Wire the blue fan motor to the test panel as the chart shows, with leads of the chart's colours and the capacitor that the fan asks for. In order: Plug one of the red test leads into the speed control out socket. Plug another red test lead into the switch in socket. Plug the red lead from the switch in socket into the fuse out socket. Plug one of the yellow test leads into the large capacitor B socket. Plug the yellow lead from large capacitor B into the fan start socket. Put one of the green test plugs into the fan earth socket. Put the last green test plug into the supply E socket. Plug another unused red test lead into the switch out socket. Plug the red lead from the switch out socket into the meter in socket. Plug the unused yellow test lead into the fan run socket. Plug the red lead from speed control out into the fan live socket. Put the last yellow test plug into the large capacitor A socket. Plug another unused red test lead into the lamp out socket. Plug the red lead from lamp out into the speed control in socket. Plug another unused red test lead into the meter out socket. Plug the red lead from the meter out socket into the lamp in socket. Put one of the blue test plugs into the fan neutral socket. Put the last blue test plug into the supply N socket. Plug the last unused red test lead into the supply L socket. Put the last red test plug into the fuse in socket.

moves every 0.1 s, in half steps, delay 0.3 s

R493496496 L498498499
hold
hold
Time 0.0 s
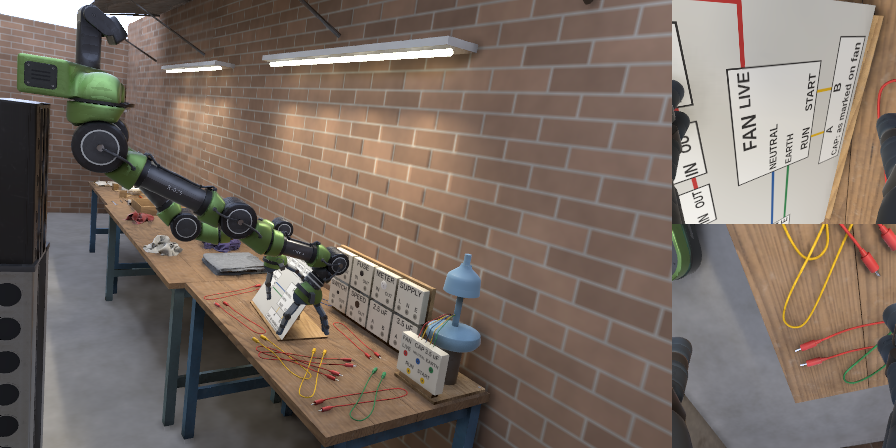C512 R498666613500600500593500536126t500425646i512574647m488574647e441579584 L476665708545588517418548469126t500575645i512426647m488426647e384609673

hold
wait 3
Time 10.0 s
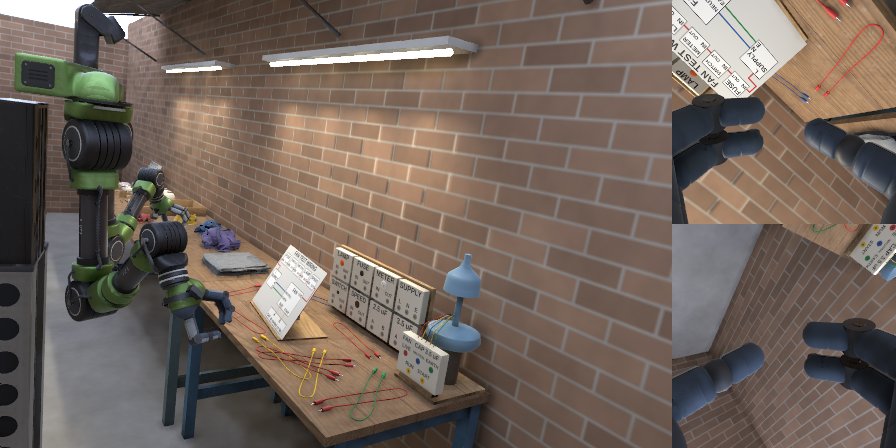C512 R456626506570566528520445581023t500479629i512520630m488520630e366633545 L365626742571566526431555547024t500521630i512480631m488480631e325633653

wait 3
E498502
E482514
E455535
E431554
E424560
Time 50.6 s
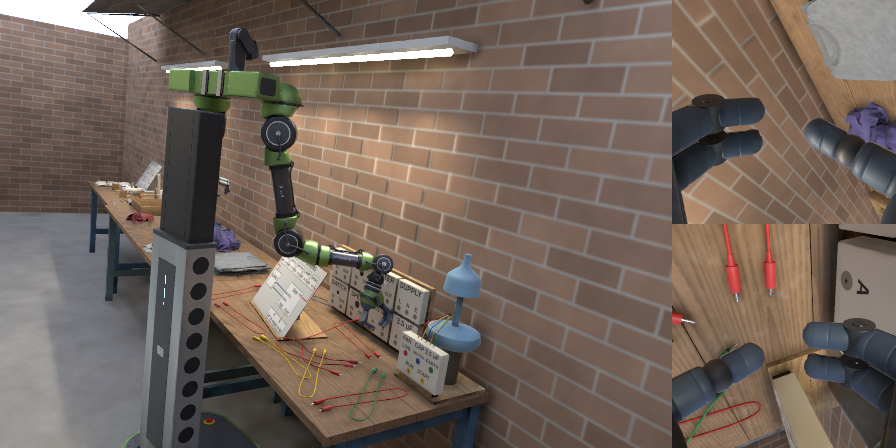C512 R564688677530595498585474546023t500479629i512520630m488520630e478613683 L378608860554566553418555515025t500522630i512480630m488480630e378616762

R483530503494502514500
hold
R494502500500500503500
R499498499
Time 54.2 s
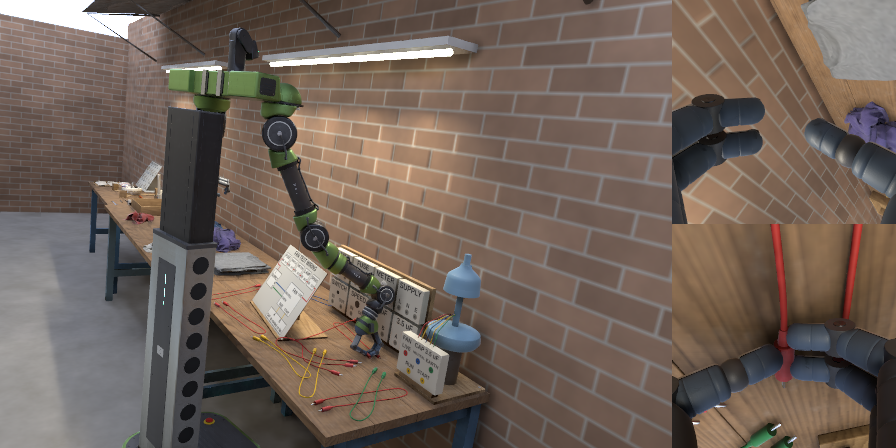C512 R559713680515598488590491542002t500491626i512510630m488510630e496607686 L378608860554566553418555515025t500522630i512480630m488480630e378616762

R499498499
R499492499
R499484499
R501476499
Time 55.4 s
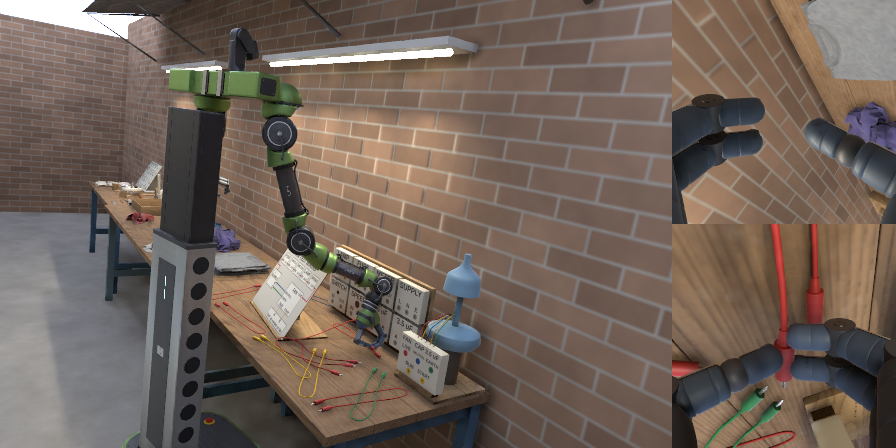C512 R562702677531594489588475540002t500491625i512510630m488510630e480613684 L378608860554566553418555515025t500522630i512480630m488480630e378616762

R415442520504484476500
R412436514506484477500
R418440509504488482500
R434450504503492486500
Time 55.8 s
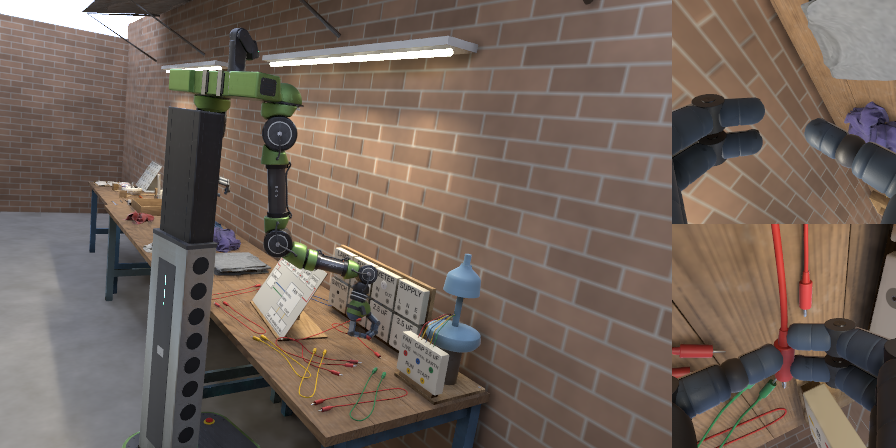C512 R553693680545589494581462544002t500491625i512510630m488510630e459616682 L378608860554566553418555515025t500522630i512480630m488480630e378616762

R459468501
R480484500501496496500
hold
hold
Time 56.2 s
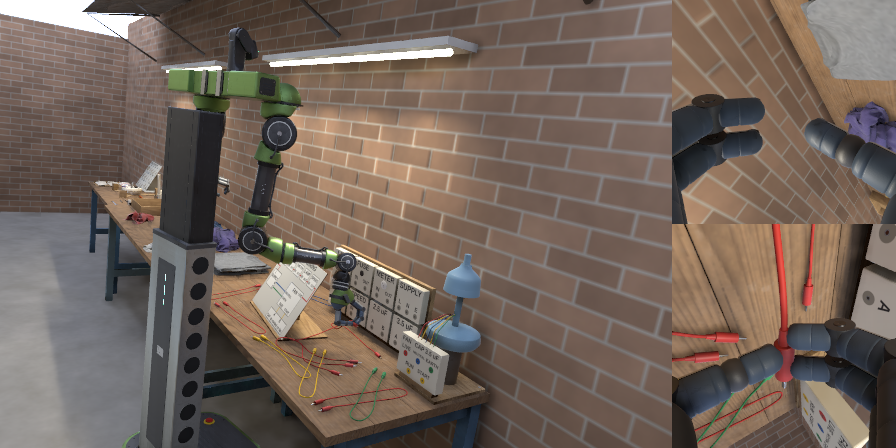C512 R542684681553585499575454548002t500491625i512510630m488510630e441615680 L377609860554566553418555515025t500522630i512480630m488480630e378616762

hold
hold
hold
hold
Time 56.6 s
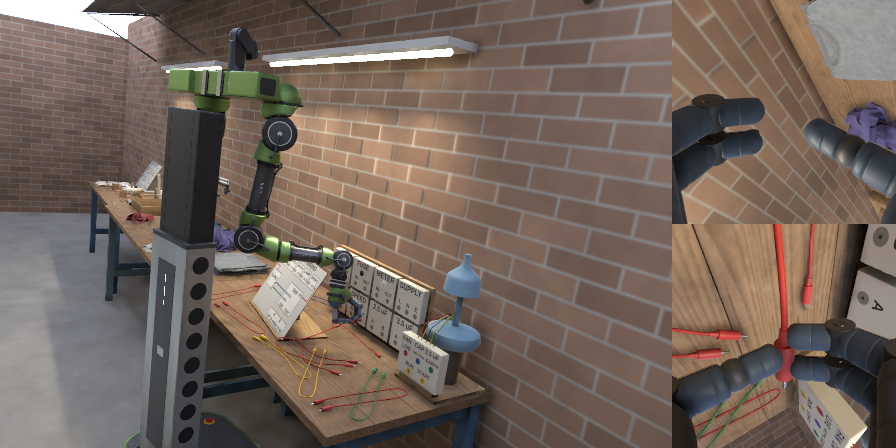C512 R541683682554584500574453549002t500491625i512510630m488510630e439614680 L378609860554566553418555515025t500522630i512480630m488480630e378616762

R500502497
hold
hold
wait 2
B499497502
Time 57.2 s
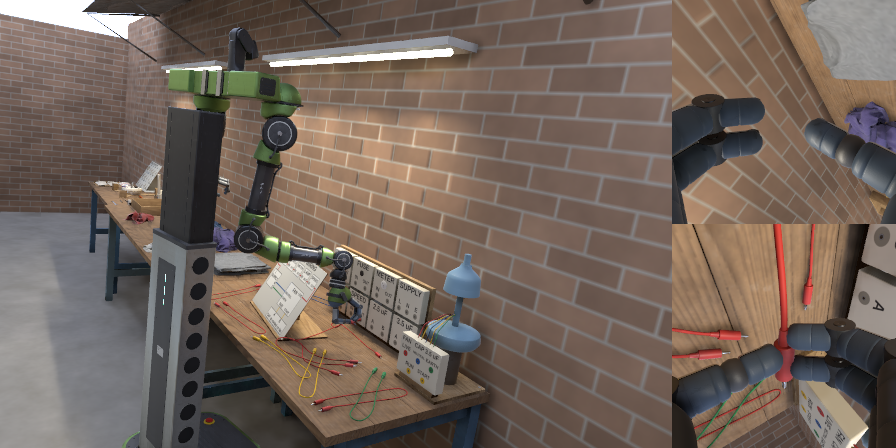C512 R541683681554584500574453549002t500491625i512510630m488510630e440615680 L378608860554566553418555515025t500522630i512480630m488480630e378616762

B497488507
B494474515
B492461523
B490450529
B488442532
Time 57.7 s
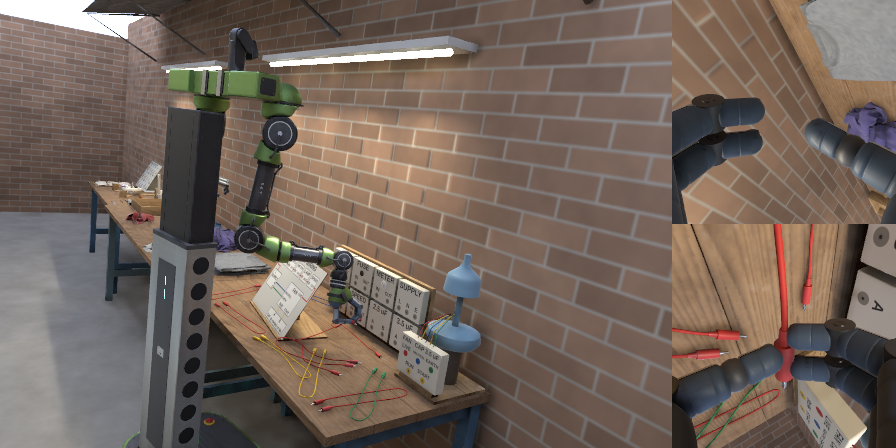C512 R542683681554584500573453550002t500491625i512510630m488510630e443615676 L377609858553566553418555514025t500522630i512480630m488480630e379616757

B487438535
B487438535
B488441534
B489448530
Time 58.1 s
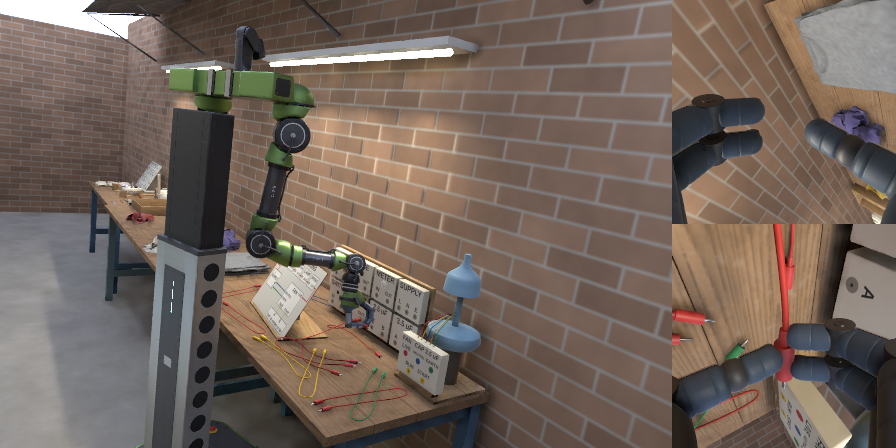C512 R557683674554584505569453556002t500491625i512510630m488510630e459615661 L377608836548566558417555507025t500522630i512480630m488480630e388616735

B491457526
B493469519
B496482511
hold
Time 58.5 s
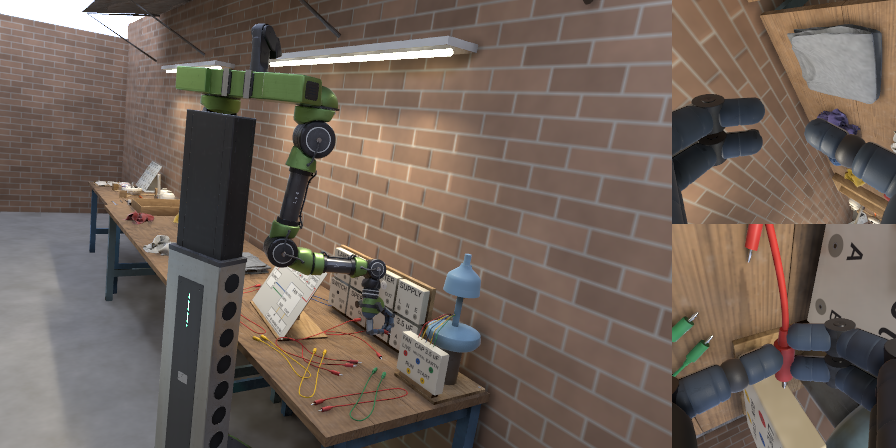C512 R573684668553584510563453562002t500491625i512510630m488510630e475615647 L379608812542565563416555499025t500522630i512480630m488480630e398616715

hold
hold
hold
hold
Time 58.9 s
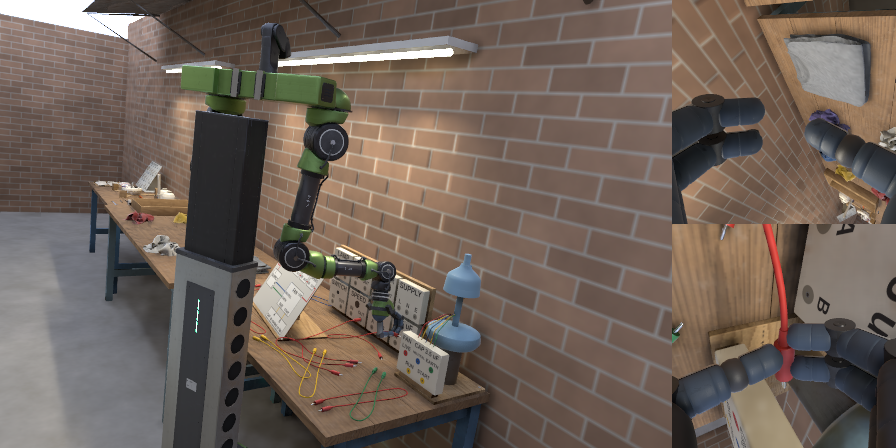C512 R578684667552584512561453564002t500491625i512510630m488510630e479614644 L380608806541565564416555497025t500522630i512480630m488480630e400616711

hold
hold
hold
hold
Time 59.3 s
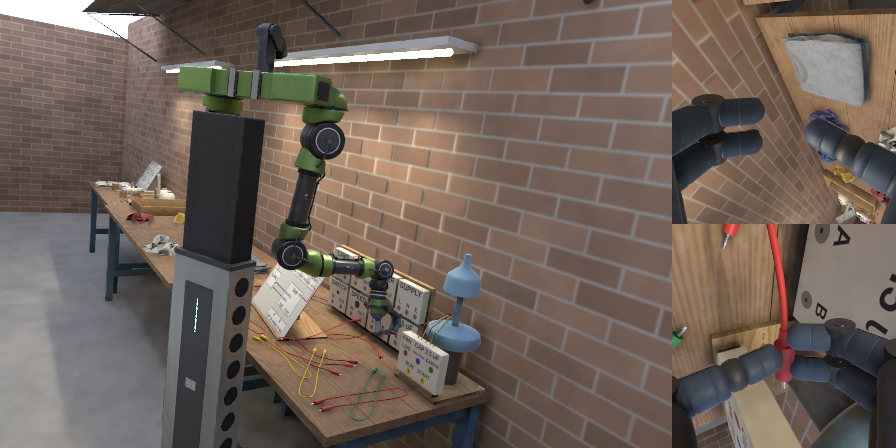C512 R577683668553584511561453564002t500491625i512510630m488510630e479615645 L378609807541566564416555497025t500522630i512480630m488480630e400616711

hold
R483500522500488500500
R467502549500476500500
R447504584501458502500
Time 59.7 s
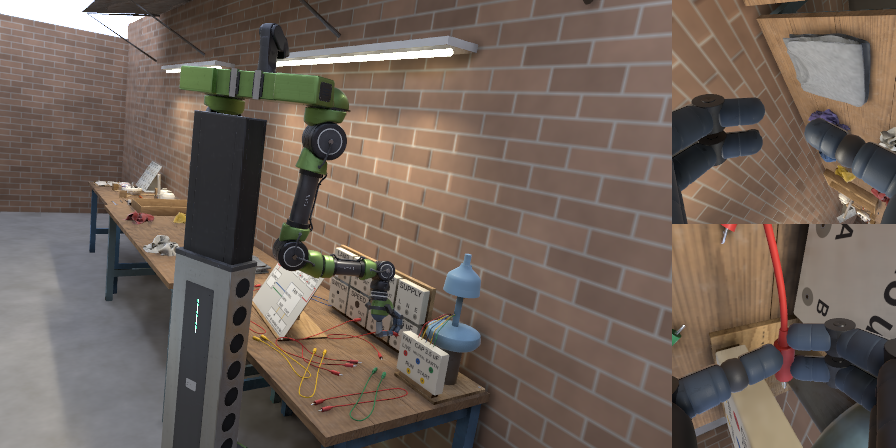C512 R578683668553584511561453564002t500491625i512510630m488510630e479615644 L379608806541566564416555497025t500522630i512480630m488480630e400616711

R432506609503446501500
R421506626503438501500
R417504631503436498500
R414502633503434498500
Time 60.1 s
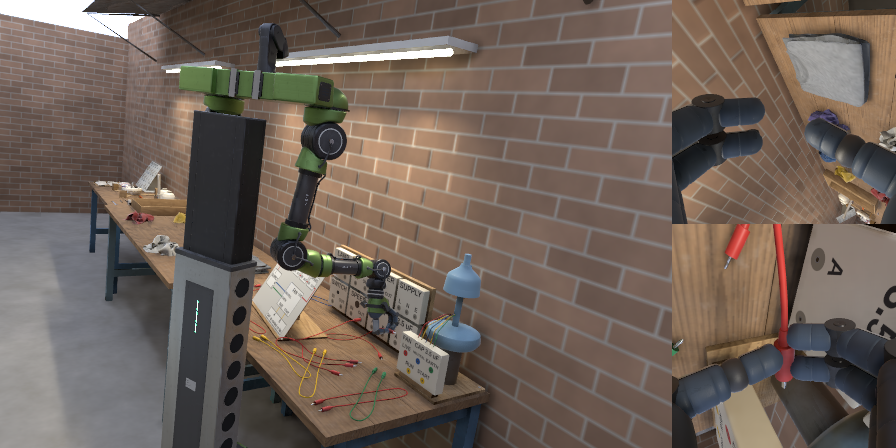C512 R572684677550585519552454572002t500491625i512510630m488510630e477614641 L379608807541566564416555497025t500522630i512480630m488480630e400616711

R414502633504434500500
R412500634504434500500
R412498634506436498500
R409498633506440498500
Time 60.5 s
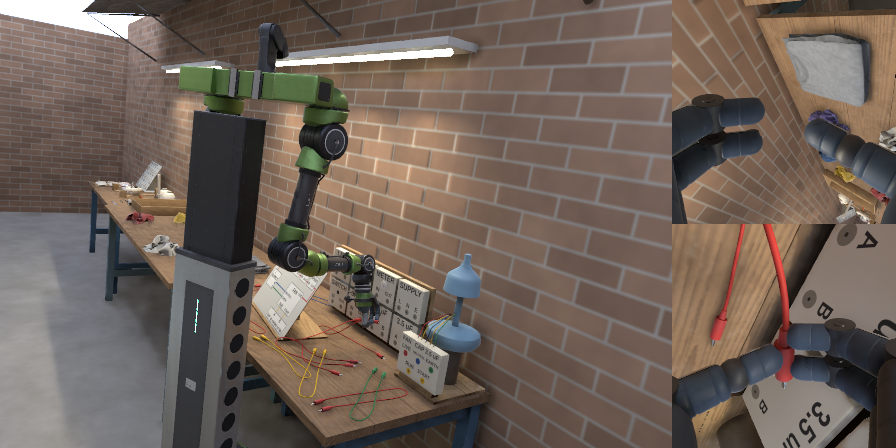C512 R558685699541584536522452585002t500491625i512510630m488510630e480614635 L379609807541566564416555497025t500522630i512480630m488480630e400616711

R409496633508442497500
R408494634508444497500
R408492634508448497500
R411488635509450499500
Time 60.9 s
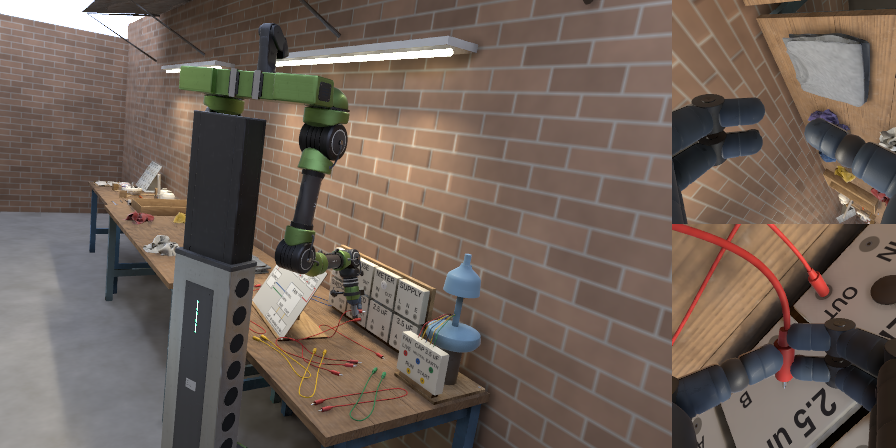C512 R544685722527582550491450586002t500491625i512510630m488510630e487615636 L379608807541566564416555497025t500522630i512480630m488480630e400616711

R412486637509454499500
R416484636509458499500
R418484640508460497500
R424488641503464498500
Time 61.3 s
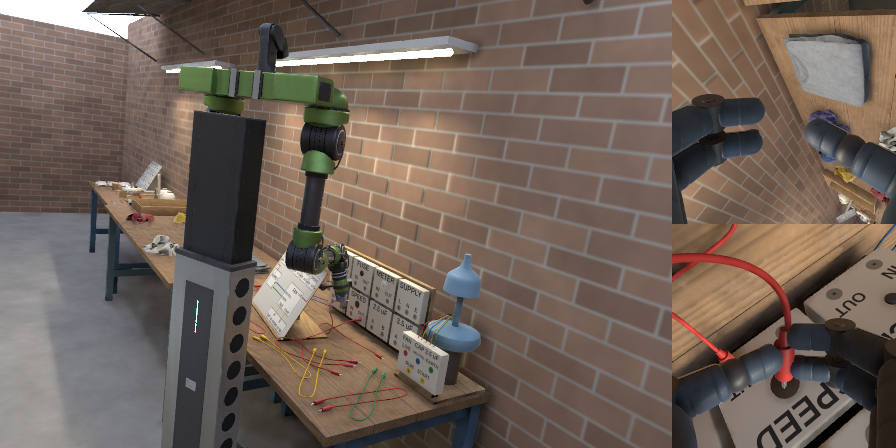C512 R528683744512580559466448578002t500491625i512510630m488510630e493616645 L379609807541566564416555497025t500522630i512480630m488480630e400616711

R429498638499466498500
R441522616491472501500
R458548586482478502500
R481574541473488503500
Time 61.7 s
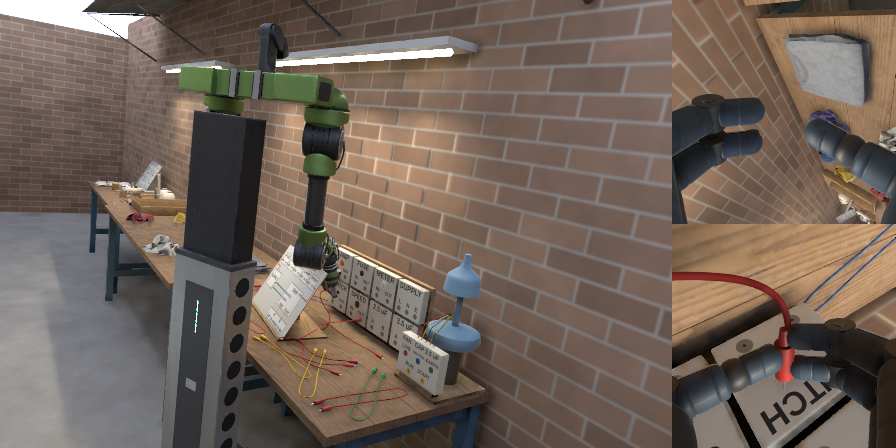C512 R515682768500578563449446567002t500491625i512510630m488510630e496615663 L379609807541566564416555497025t500522630i512480630m488480630e400616711

R500586504466494503500
R511582476467500504500
R515566467473502503500
R512540471482502502500
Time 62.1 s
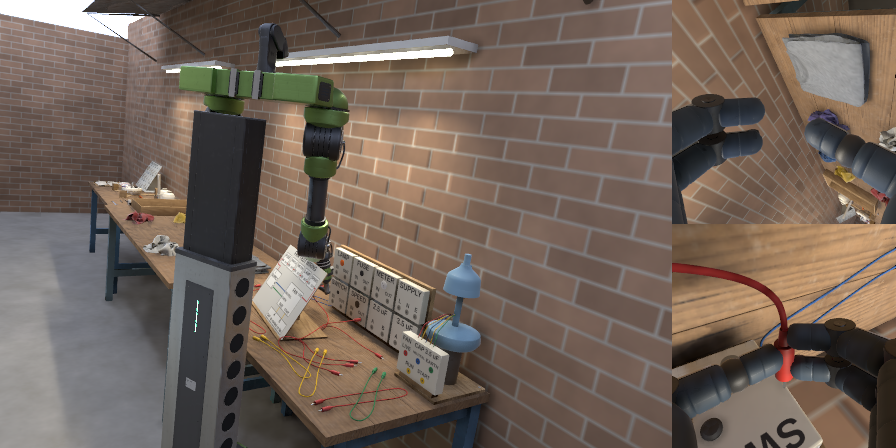C512 R508690781492584554442453566002t500491625i512510630m488510630e497610682 L379609807541566564416555497025t500522630i512480630m488480630e400616711

hold
hold
hold
hold
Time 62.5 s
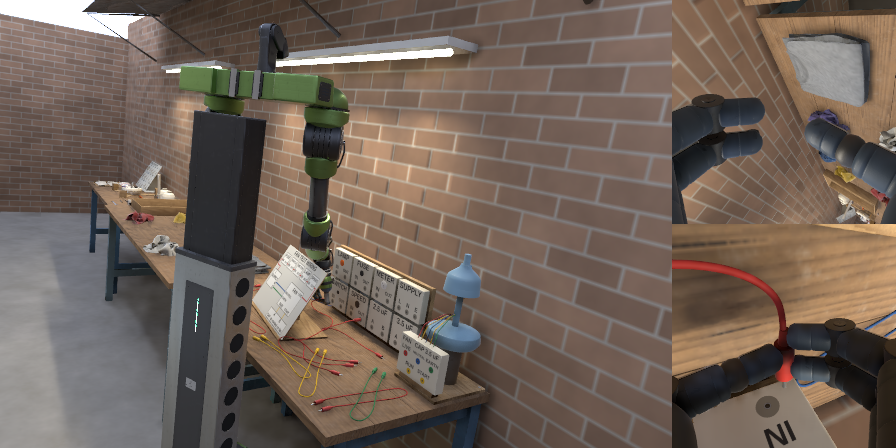C512 R510701777491591541443462572002t500491625i512510630m488510630e498608688 L379609807541566564416555497025t500522630i512480630m488480630e400616711

hold
hold
hold
R502498499
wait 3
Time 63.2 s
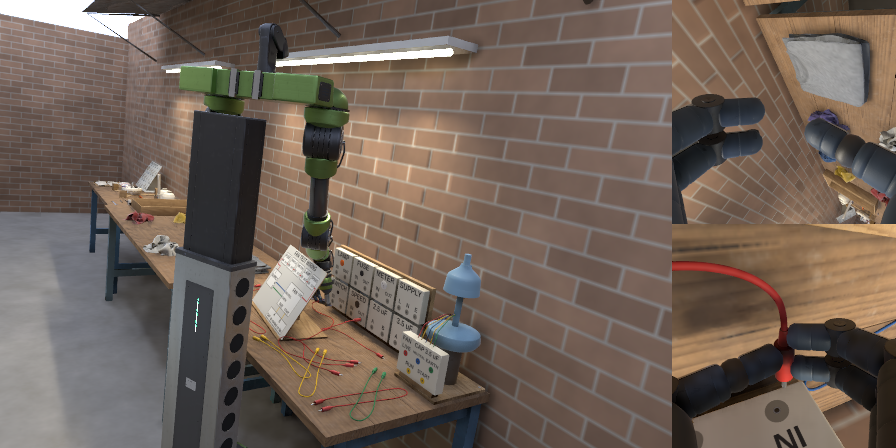C512 R510701776491591540443462573002t500491625i512510630m488510630e498608689 L379609807541566564416555497025t500522630i512480630m488480630e400616711

R512498500497500499500
R521498503493500500500
R529500505491498501500
R531500504491498501500
R527500504
R519498504
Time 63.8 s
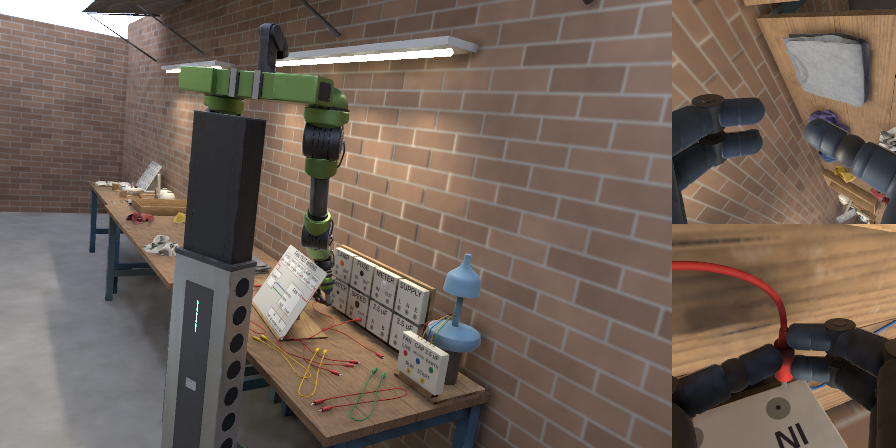C512 R512701777491592538443464574002t500491625i512510630m488510630e499606692 L379609807541566564416555497025t500522630i512480630m488480630e400616711

R515498505
R512498504
R513498506
R514498508
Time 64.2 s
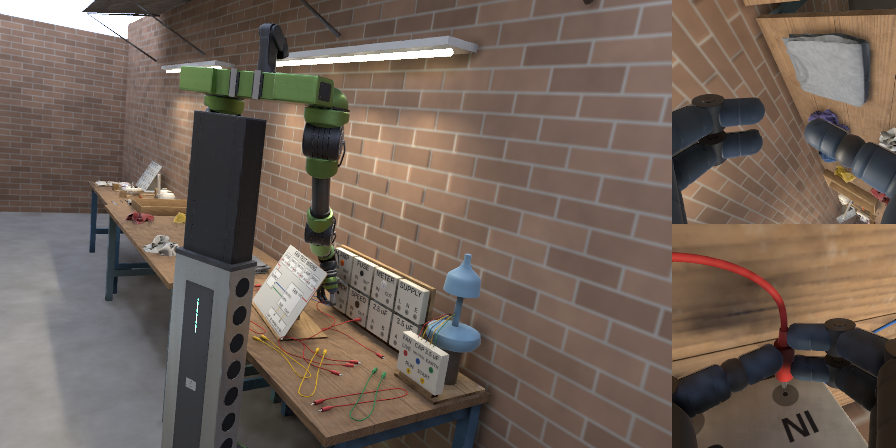C512 R516701778490593535442466574002t500491625i512510630m488510630e501604696 L379609807541566564416555497025t500522630i512480630m488480630e400616711

R517498508
R520498509
R523498509
R523496509500500500500
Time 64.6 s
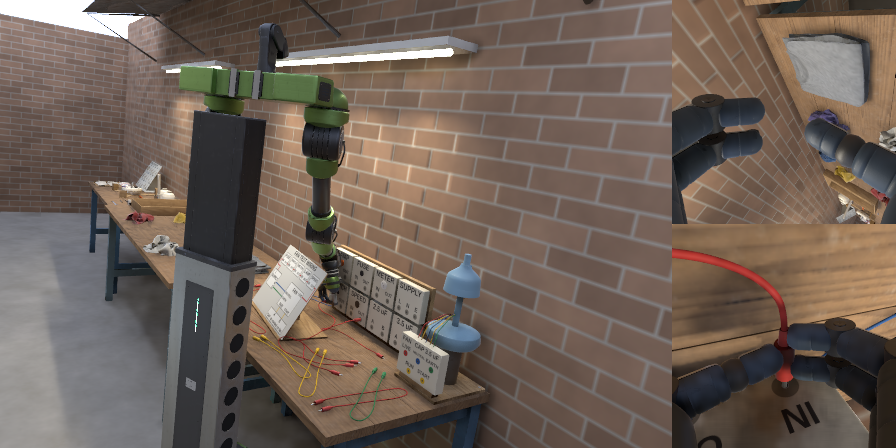C512 R518701779490593535442466574002t500491625i512510630m488510630e502602698 L379609807541566564416555497025t500522630i512480630m488480630e400616711

R520496509
hold
hold
hold
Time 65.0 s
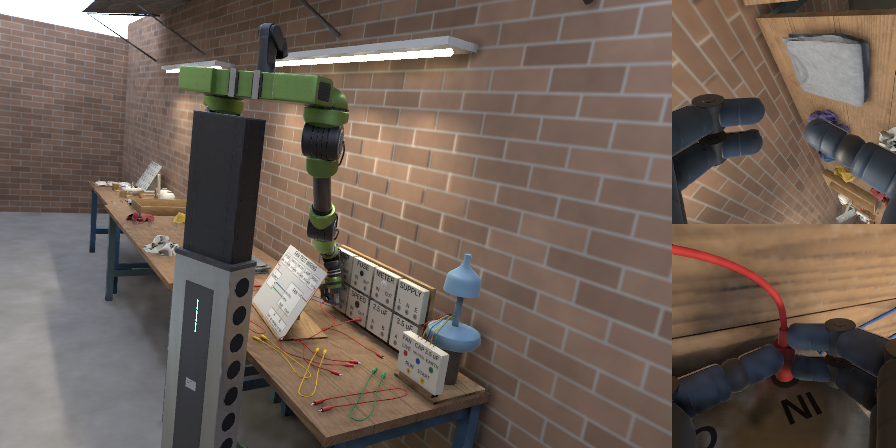C512 R521702781490593534442467574002t500491625i512510630m488511630e503600701 L378609807541566564416555497025t500522630i512480630m488480630e400616711

R506498501t500517487m500482488
R502498499t500511492i500489492m500488492
R501498497t500499500i500500497m500500497
Rt500489504i500509500m500508500
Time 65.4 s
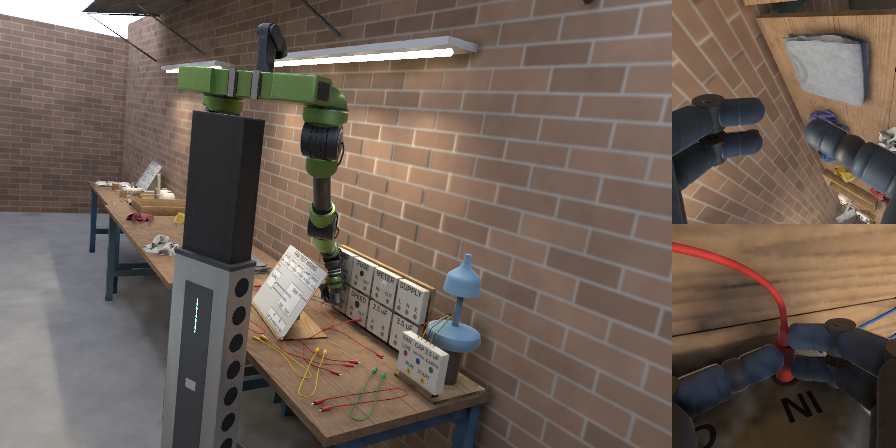C512 R521702781490594534442467574002t500491625i512510630m488511630e503600701 L378609806541566564417555497025t500522630i512480630m488480630e400616711

Rt500487505i500510501m500510501
R500498496t500487504i500510501m500510501
R493494493t500495502i500505501m500504501
R487490487t500499500i500501500
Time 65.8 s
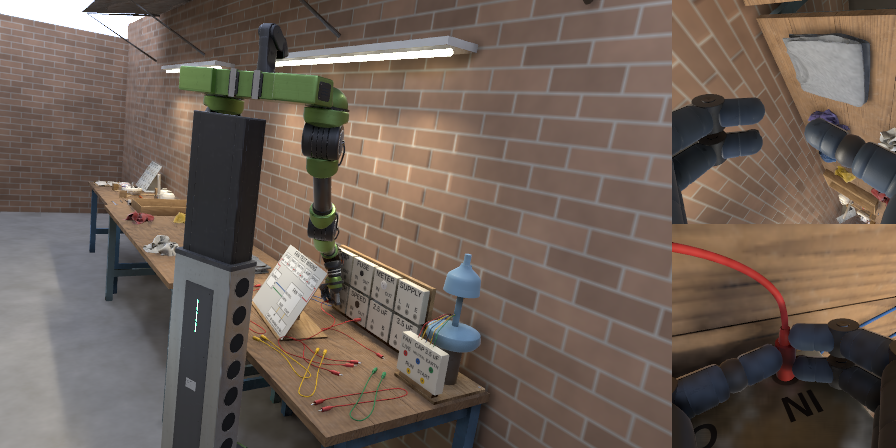C512 R521702781491593535442467574012t500486627i512515630m488515630e503601700 L379609807541566563416555497025t500522630i512480630m488480630e400616711

R483484480t500501500m500499500
R483480477i500499500
R487484480
R492490488
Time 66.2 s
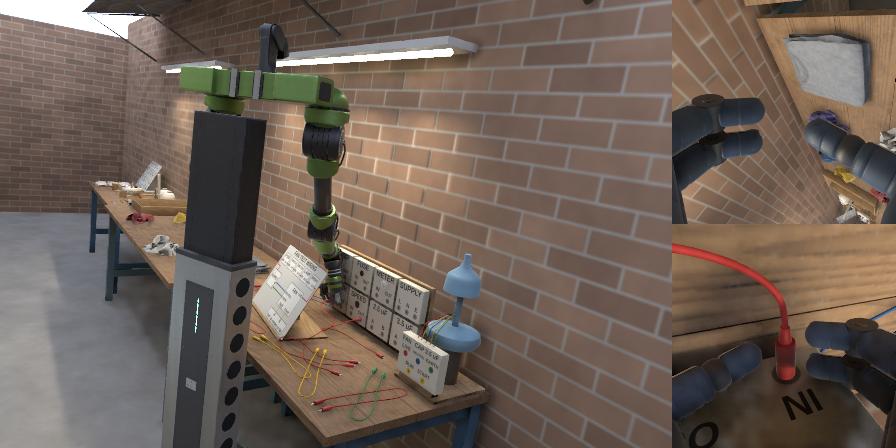C512 R520701780490593535442467574026t500478630i512521631m488521631e502603697 L379609807541566564416555497025t500522630i512480630m488480630e400616711

hold
hold
hold
R496490500506498498500 L527510494502510506500
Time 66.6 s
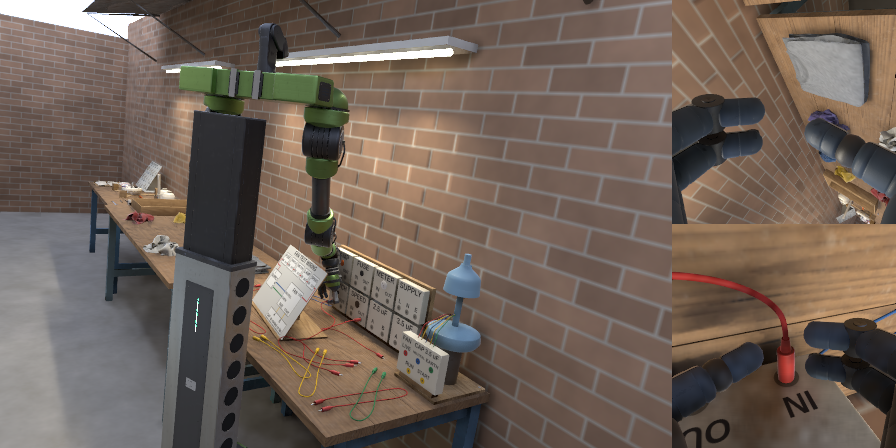C512 R518699777490593535442467574025t500478630i512520631m488520631e501605693 L379609807541566564416555497025t500522630i512480630m488480630e400616711

R493478500511498498500 L557524492504524514500
R488462493519496497500 L597542488506542525500
R490448485523496499500 L622554487510554534500
R496436472526494500500 L636558482514564541500
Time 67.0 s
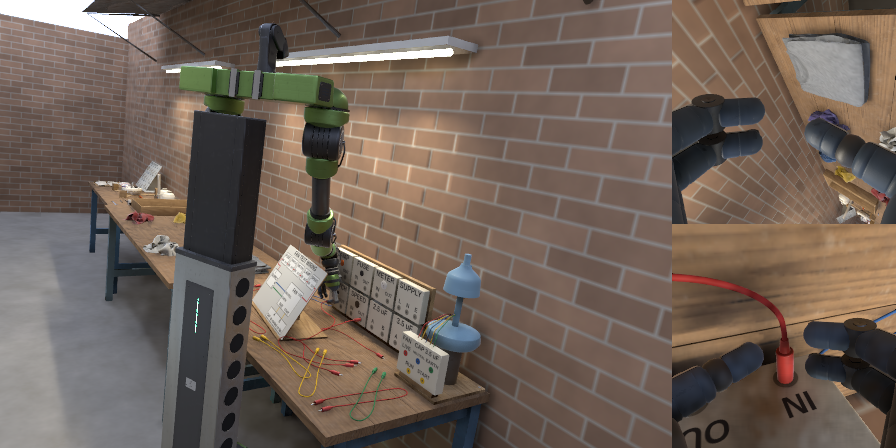C512 R517698778491593536442466574025t500478630i512520631m488520631e500606691 L381610807541566563416554499025t500522630i512480630m488480630e401616708

R506428458525496503500 L637556481518568543500
R522422441523496502500 L636548480522572545500
R537416427519498504500 L634542479526574545500
R551410413518500505500 L634532479531574544500
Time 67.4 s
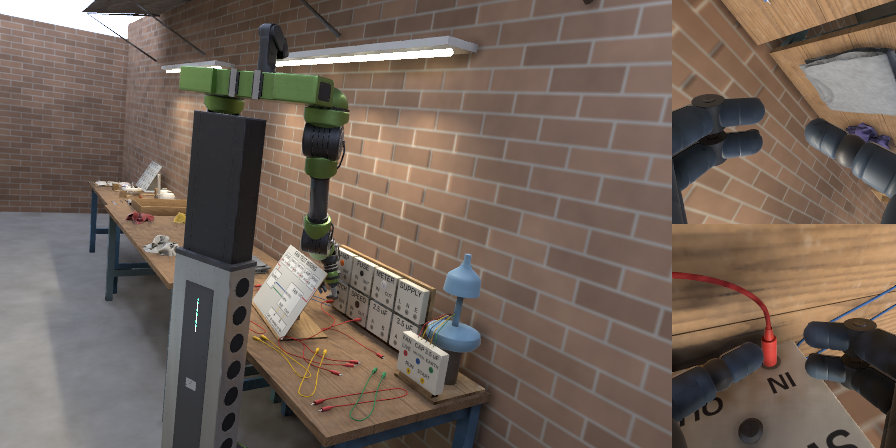C512 R516690776490588547440457567025t500478630i512520631m488520631e498612676 L400618805546571553411536528025t500522630i512480630m488480630e403615695

R563406401515504505500 L634524479534576542500
R566404392512506504500 L640516478540576541500
R568404388511508502500 L640512478541576538500
R567406386511510502500 L625506477539566532500
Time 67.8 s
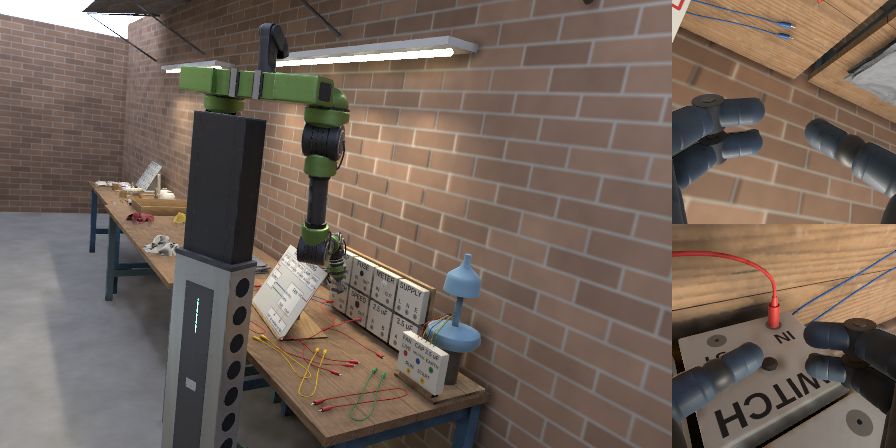C512 R522676764488582556440449562025t500478630i512520631m488520631e496616658 L422625802546577544425507566025t500522630i512480630m488480630e396613685

R566408384510512501500 L601502481531552523500
R565410383512514500500 L562500486520532513500
R565410383511518498500 L531498492510518505500
R568412383510520496500
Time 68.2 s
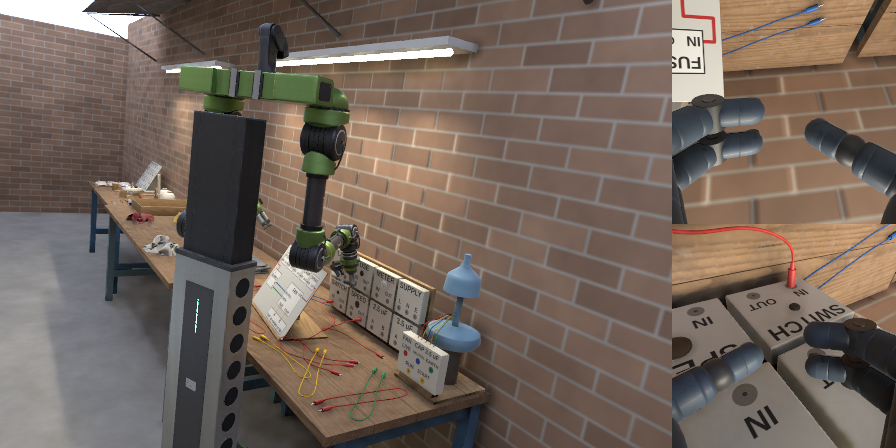C512 R532662748488578561443444561025t500478630i512520631m488520631e493616647 L442628799547578542455480587025t500522630i512480630m488480630e390612684

R574416385508524495500 L501498497502502499500
R578420389507526493500
R582424391506528494500
R586426393506528491500
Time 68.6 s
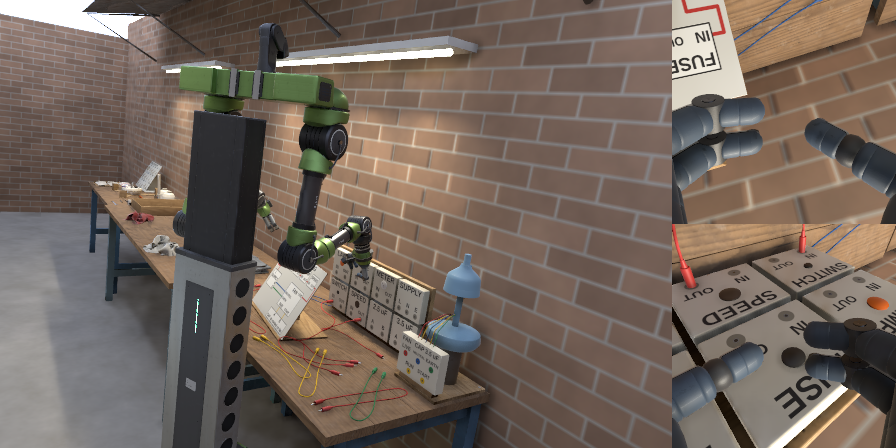C512 R545645727496574567449440562025t500478630i512520631m488520631e482614637 L450627797548577542470470590025t500522630i512480630m488480630e387612685

R590428395505528490500
R592430394504528488500
R594430395504528488500
R597432391501528487500
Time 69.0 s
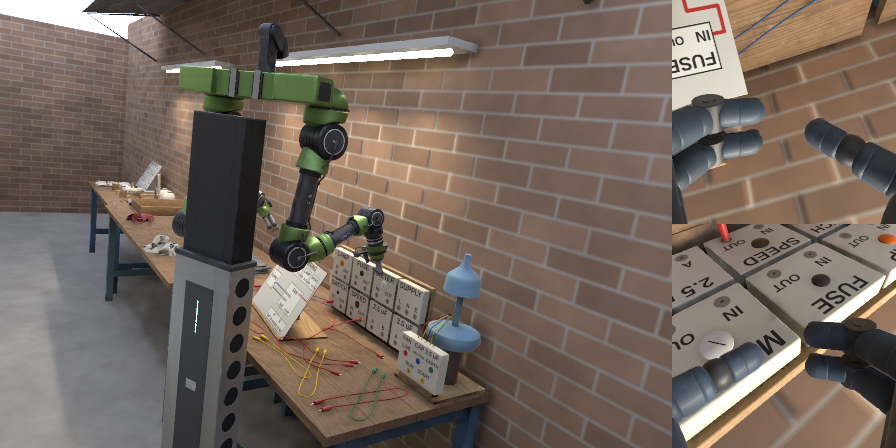C512 R558632709509571570457439567025t500478630i512520631m488520631e478614641 L450627797548577542470470590025t500522630i512480630m488480630e387612685

R597432391500526486500
R595432388499524484500
R591434390498520485500
R575442402497516488500
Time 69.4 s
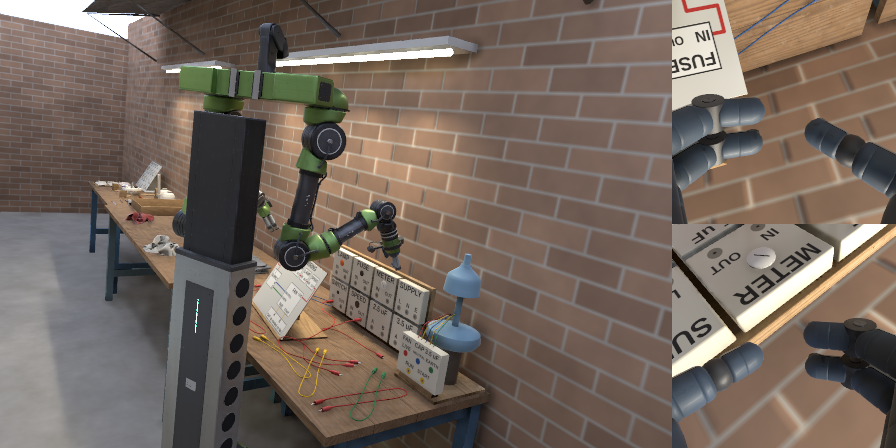C512 R574621692524568569463440571025t500478630i512520631m488520631e483615647 L450628797548577542470470590025t500522630i512480630m488480630e387612685

R558454423496512490500
R534472452498508494500
hold
hold
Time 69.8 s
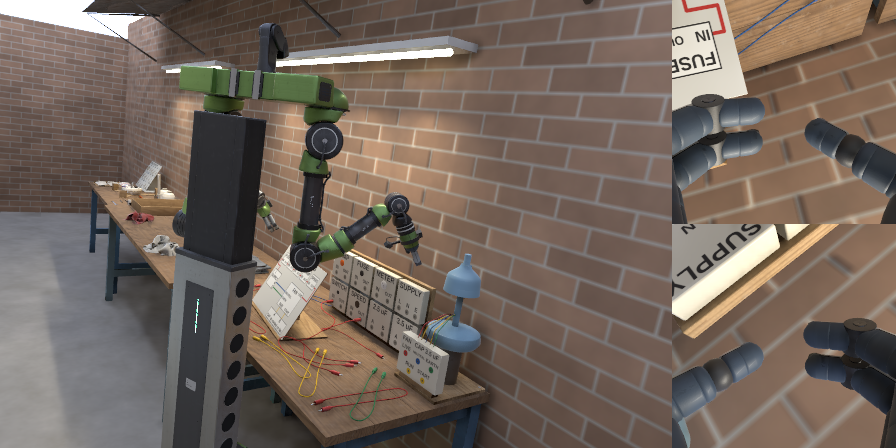C512 R589610675537566565467444576025t500478630i512520631m488520631e495616650 L450628797548577542470470590025t500522630i512480630m488480630e387612685

hold
hold
hold
hold
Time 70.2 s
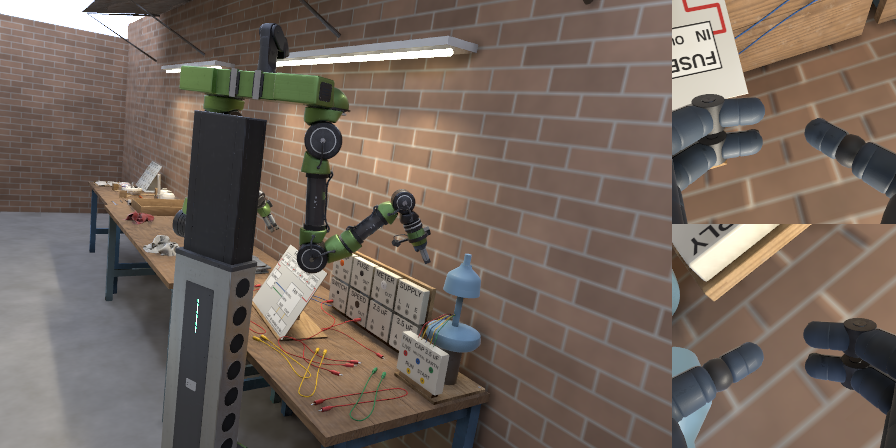C512 R592608671540566564468445577025t500478630i512520631m488520631e497616650 L450627797548577542470470590025t500522630i512480630m488480630e387612685

R497500499
hold
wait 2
B500498496
B499493485
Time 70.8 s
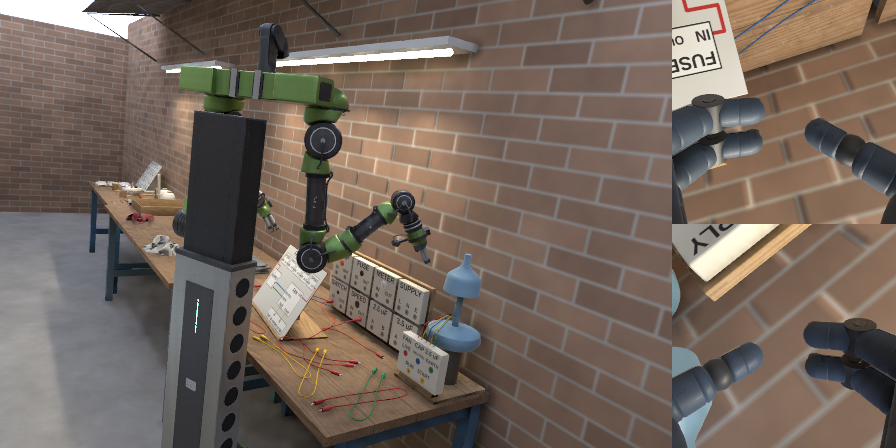C512 R592608671540566564468445577025t500478630i512520631m488520631e497616650 L450627797548577542470470590025t500522630i512480630m488480630e387612685

B497487470
R503500493500500500500 B495480454
B494474441
R504502489 B494470432
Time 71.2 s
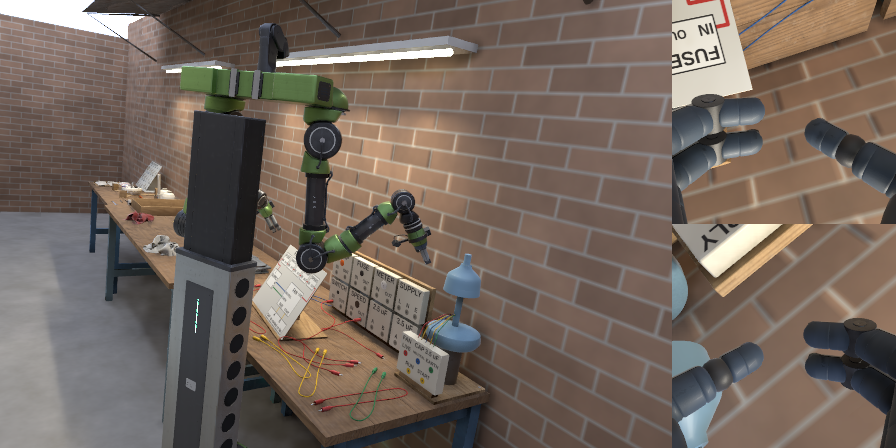C512 R593608664543566562471445578025t500478630i512520631m488520631e498616646 L457628795550577540473470592025t500522630i512480630m488480630e390612685

B493468428
B492468427
B492470430
B494473437
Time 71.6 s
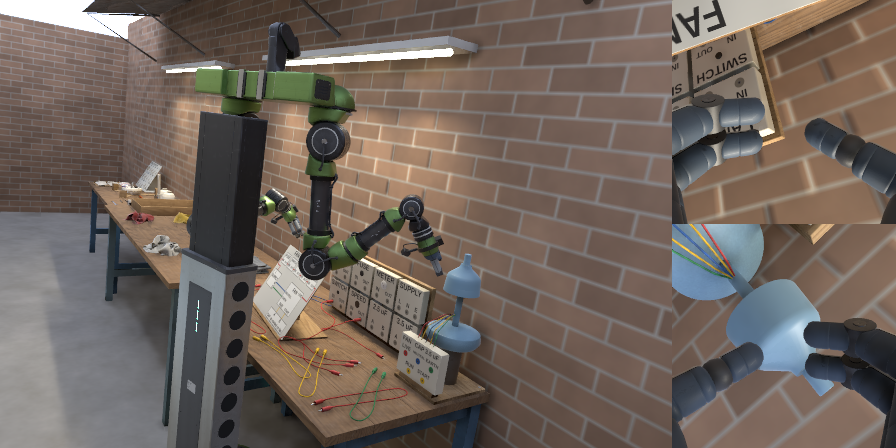C512 R600608624553566553486445582025t500478630i512520631m488520631e502616625 L491627779557577530491470595025t500522630i512480630m488480630e404612685

B495478449
B496484463
B498491478
hold
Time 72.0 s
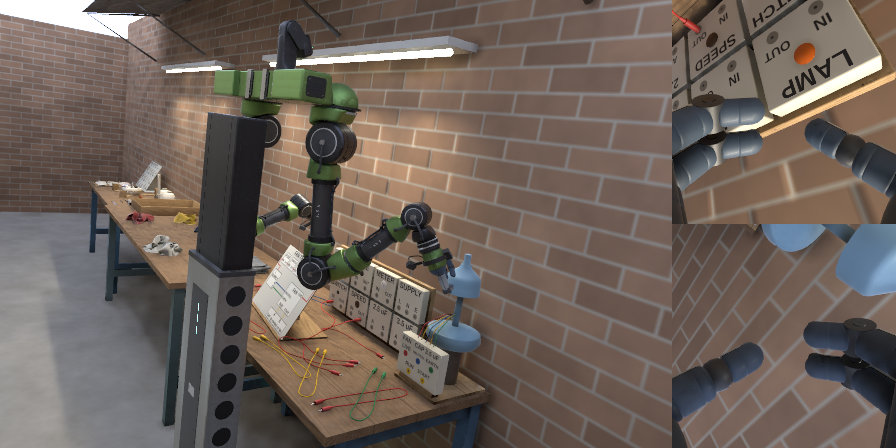C512 R598608586562566543501445583025t500478630i512520631m488520631e502616605 L519627758561577519509470595025t500522630i512480630m488480630e416612682

hold
hold
hold
hold
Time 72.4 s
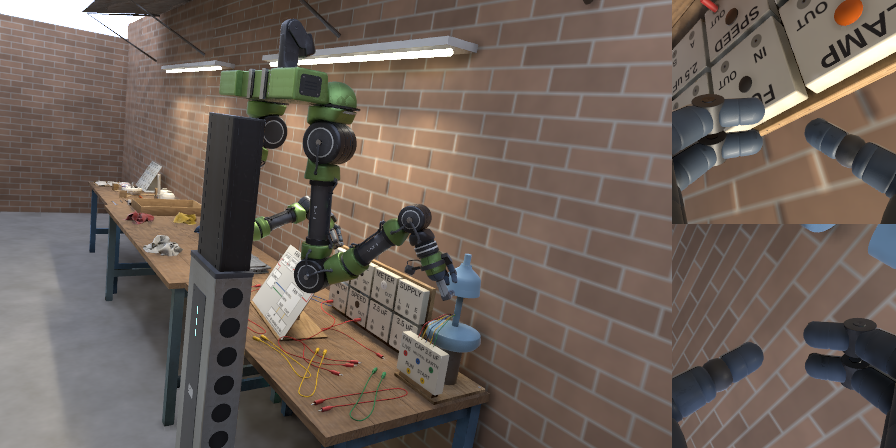C512 R596608578564566540505445583025t500478630i512520631m488520631e501616601 L524627754562577517512470595025t500522630i512480630m488480630e419612681

hold
L511510474501506503500
L523524451502514504500
L543544418503526507500
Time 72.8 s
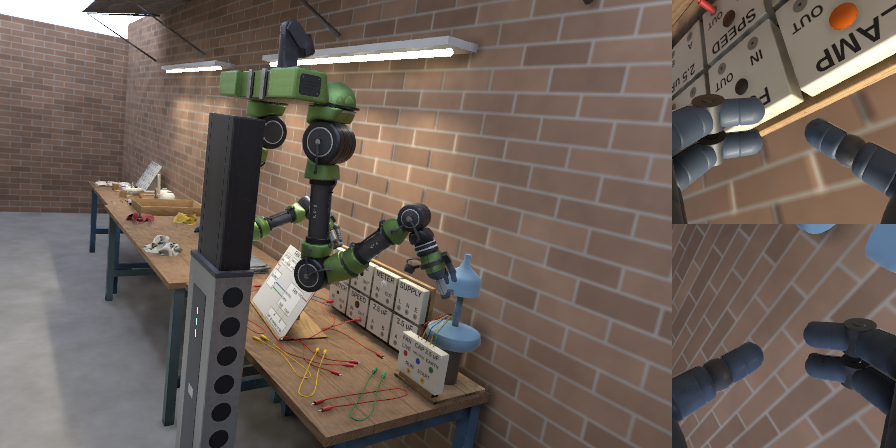C512 R596608579564566540505445583025t500478630i512520631m488520631e502616601 L524628754562577517512470595025t500522630i512480630m488480630e419612681

L555558395502534508500
L566570381501538510500
L568578378500538512500
L572586380499538513500
